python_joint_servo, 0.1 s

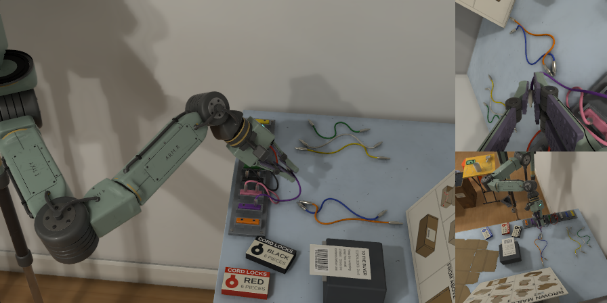R joints 72 83 -79 119 55 -72 -63, 812 -108 91, 71 -2 -70, -66 -35 -66, 7. Torso joints 602. Base. Camera 573 -1135 1015, 8 76 -64, 100 -10 0
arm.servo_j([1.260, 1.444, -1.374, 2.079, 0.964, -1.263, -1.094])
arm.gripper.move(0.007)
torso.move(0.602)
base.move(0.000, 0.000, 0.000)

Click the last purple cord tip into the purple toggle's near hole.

arm.servo_j([1.460, 1.421, -1.478, 2.244, 0.782, -1.005, -1.406])
arm.gripper.move(0.000)
torso.move(0.605)
